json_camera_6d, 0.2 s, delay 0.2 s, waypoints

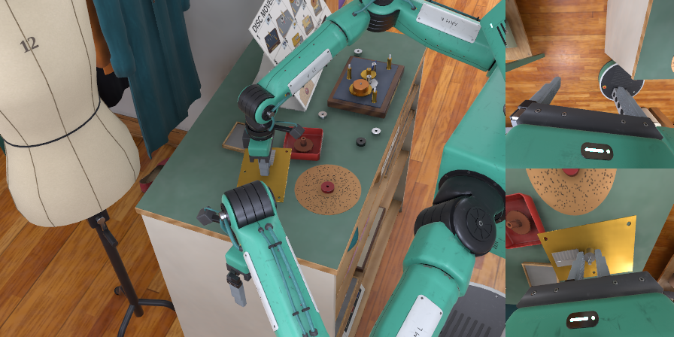R 31 -5 1539, 9 67 73, -15 74 -66, 21. L 12 202 1156, 9 67 73, 57 -64 52, 110. Base. Camera 1209, -9 -67 -73
{"right": {"position": [0.031, -0.005, 1.539], "rotation": [0.984, 0.051, -0.174, -0.154, 0.737, -0.658], "gripper": 0.021}, "left": {"position": [0.012, 0.202, 1.156], "rotation": [-0.815, -0.374, 0.442, 0.572, -0.638, 0.515], "gripper": 0.110}, "base": [0.000, 0.000, 0.000]}

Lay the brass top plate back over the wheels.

{"right": {"position": [0.043, -0.047, 1.521], "rotation": [0.984, 0.052, -0.168, -0.151, 0.738, -0.658], "gripper": 0.000}, "left": {"position": [0.013, 0.201, 1.156], "rotation": [-0.815, -0.375, 0.441, 0.572, -0.637, 0.516], "gripper": 0.110}, "base": [0.000, 0.000, 0.000]}
